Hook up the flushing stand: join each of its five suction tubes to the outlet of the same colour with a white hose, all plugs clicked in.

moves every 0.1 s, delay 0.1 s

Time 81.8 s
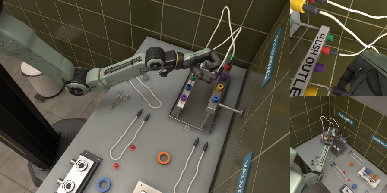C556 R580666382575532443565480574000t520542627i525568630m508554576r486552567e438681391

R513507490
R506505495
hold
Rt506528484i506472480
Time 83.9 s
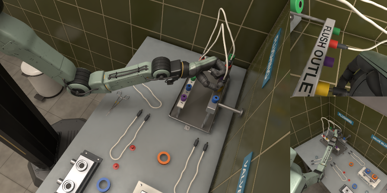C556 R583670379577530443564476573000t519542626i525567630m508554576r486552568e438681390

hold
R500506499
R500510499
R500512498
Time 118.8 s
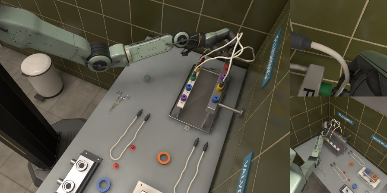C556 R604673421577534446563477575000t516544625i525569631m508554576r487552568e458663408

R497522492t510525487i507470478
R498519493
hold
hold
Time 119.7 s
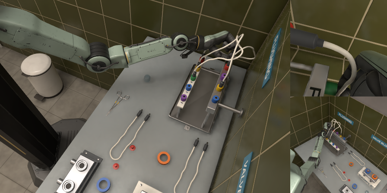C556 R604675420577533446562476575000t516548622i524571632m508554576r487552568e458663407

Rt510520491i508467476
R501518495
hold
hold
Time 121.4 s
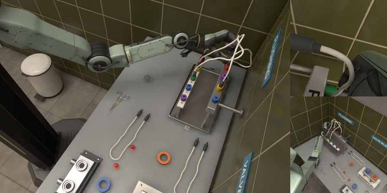C556 R604674421577534445563478575015t524532630i523578630m508553590r487548581e458663409

R499501500t500499499i500501500
R495500503t499500499
R491499506m500499500
R488497509t499501500
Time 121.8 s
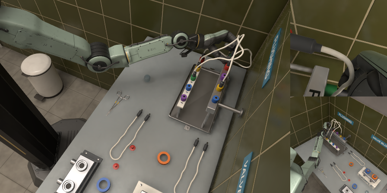C556 R603675422577534445563478575015t524532629i524579631m507553590r487548580e456664409

R482496513t499501500
R475495518t499501500
R471495521
R470494522t500501500
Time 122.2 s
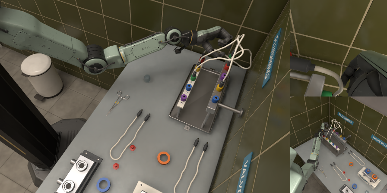C556 R594673428577534446563478575014t522533629i523579631m507552590r487548580e449671411

R469494522
R469494522
R469494522
R469494522
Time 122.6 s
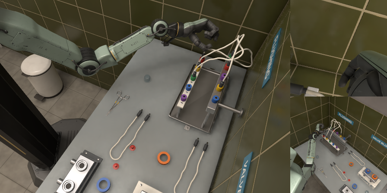C556 R580670438577534446563478575013t522533629i523579631m507552590r487548580e440677414

R468495520t500498500i500502500
R467496517501501500500
R467501503506503499500
R469507482514507499500i499501500
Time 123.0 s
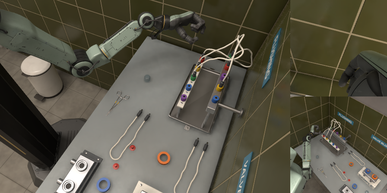C556 R566668446577535446563477574015t522532629i524580631m507552590r487548580e430682415

R472510465519511498500
R475511457519513498500
R477511455518514498500
R479511455518515498500
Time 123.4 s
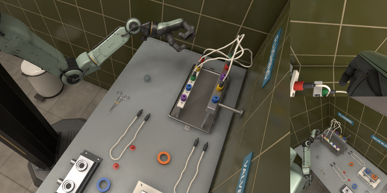C556 R553673431569548446572457555016t522532629i523581631m507552590r487548580e419689407

R481511454517517498500
R483511453517518499500
R485511452517518500500
R487511452516519500500
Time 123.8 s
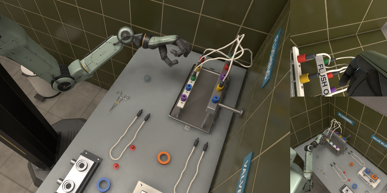C556 R544678411557561445580445523016t522532629i523581631m507552590r487548580e412691402

R489512452516520500500
R490513452517520501500
R492513452517520501500
R495513452517520501500
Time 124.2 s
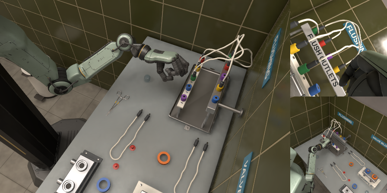C556 R538684391542575449582445485016t522532629i523581631m507552590r487548580e413691399

R497515453517520501500
R499516453518521502500
R501517454518521502500
R503519455518520501500
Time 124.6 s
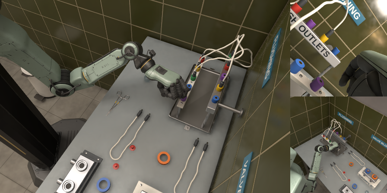C556 R536692371526588461572455447016t522532629i523581631m507552590r487548580e420689395

R506521457519519500500
R508523458519519499500
R511525461519519499500
R514528464519518498500
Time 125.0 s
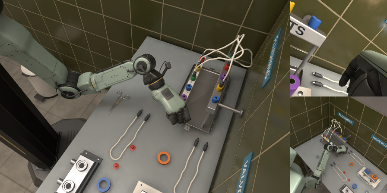C556 R539702353518597482552475418016t522532629i523581631m507552590r487548580e430685388

R517528468518517497500
R518528474516515496500
R517525482511511496500
R515519490505505498500
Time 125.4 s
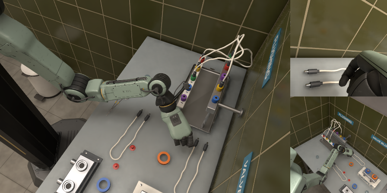C556 R546715341520598504530498405016t522532629i523581631m507552590r487548580e439679381

R510512496502501499500
R505504500500500499500
hold
hold
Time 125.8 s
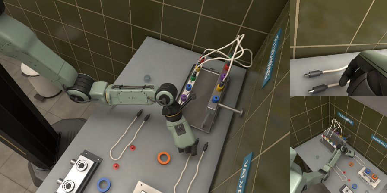C556 R550719339522597506527500404016t522532629i523581631m507552590r487548580e441678380

hold
R500501500
R501501500
R508502500
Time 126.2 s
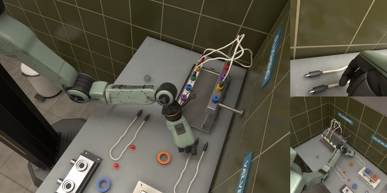C556 R550719339522597506527500404016t522532629i523581631m507552590r487548580e441678380

R515504501500500501500
R518510501499500502500
R517515501499500502500
R511516501
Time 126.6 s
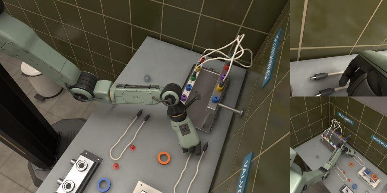C556 R556723339520598505527500404016t522532629i523581631m507552590r487548580e449672380

R506514501
R505508504
R506501506
R503500505500498500500
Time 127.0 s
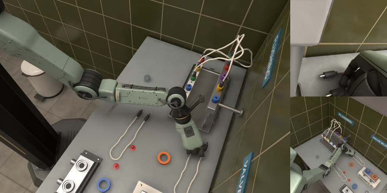C556 R559727341520598506527500404016t522532629i523581630m507552590r487548580e451670380

R499500503500496500500t500502500i500498500
R496500500500495500500t500505500i501495500
R496500498500494500500
R498501497500493499500i501495500
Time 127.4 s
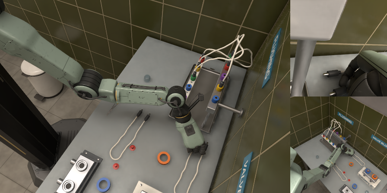C556 R559727341519598506533500406011t522535629i523578631m507552590r487548580e449672380

R499501497500493500500i500495500
R500501497500494500500t500501500i500495500
R501501497500495500500t500502500i499500500
R500501498t500503498i501495497m500500499r500500499
